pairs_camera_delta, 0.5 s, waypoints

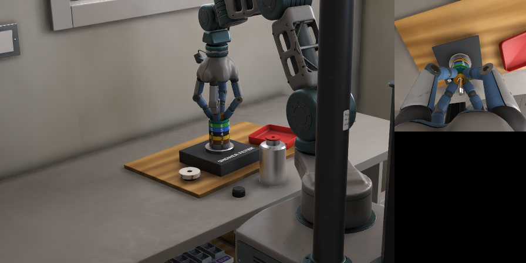R 58 -50 1780, 4 94 33, 97 5 -24, 25, tips 0 -22 156, 22 0 156, 0 22 156, -22 0 156. Base. Camera 702, -3 -94 -33

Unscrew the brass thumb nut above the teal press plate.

position x=+0 y=-1 z=+0 rotation rx=-2.3 ry=-60.8 rz=-21.2 grip=-15 thumb thumb_x=+0 thumb_y=+13 thumb_z=-6 index index_x=-20 index_y=+0 index_z=-10 middle middle_x=+0 middle_y=-21 middle_z=-11 ring ring_x=+20 ring_y=+0 ring_z=-11
